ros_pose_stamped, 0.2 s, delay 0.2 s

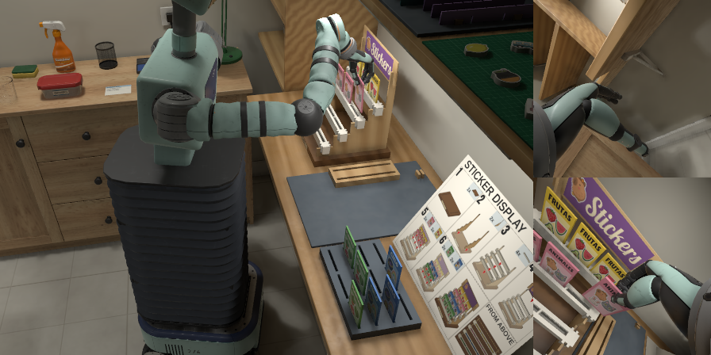R 522 109 1125, 6 3 -100, 94 32 7, 1, tips 12 33 105, 18 47 106, 4 45 106. L 66 377 729, 47 33 -82, -67 -48 -57, 81, tips 13 10 103, 18 -89 104, 3 -90 105. Base. Camera 385 -1281 1844, -8 78 -62, 100 9 -1
right_pose: {position: {x: 0.5224, y: 0.1092, z: 1.1247}, orientation: {x: 0.581, y: 0.813, z: 0.028, w: 0.017}}
right_gripper: {position: 0.0007}
right_thumb: {thumb_x: 0.0124, thumb_y: 0.0326, thumb_z: 0.1049}
right_index: {index_x: 0.0178, index_y: 0.0466, index_z: 0.1056}
right_middle: {middle_x: 0.0040, middle_y: 0.0453, middle_z: 0.1056}
left_pose: {position: {x: 0.0659, y: 0.3769, z: 0.7288}, orientation: {x: -0.848, y: 0.438, z: -0.138, w: 0.265}}
left_gripper: {position: 0.0806}
left_thumb: {thumb_x: 0.0127, thumb_y: 0.0104, thumb_z: 0.1033}
left_index: {index_x: 0.0178, index_y: -0.0891, index_z: 0.1043}
left_middle: {middle_x: 0.0034, middle_y: -0.0895, middle_z: 0.1052}
base: {forward: 0.0000, left: 0.0000, turn_left: 0.000}

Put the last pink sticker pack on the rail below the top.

right_pose: {position: {x: 0.5187, y: 0.1387, z: 1.1053}, orientation: {x: 0.580, y: 0.814, z: 0.033, w: 0.017}}
right_gripper: {position: 0.0000}
right_thumb: {thumb_x: 0.0113, thumb_y: 0.0368, thumb_z: 0.1036}
right_index: {index_x: 0.0175, index_y: 0.0453, index_z: 0.1054}
right_middle: {middle_x: 0.0041, middle_y: 0.0422, middle_z: 0.1041}
left_pose: {position: {x: 0.0658, y: 0.3767, z: 0.7289}, orientation: {x: -0.848, y: 0.439, z: -0.138, w: 0.265}}
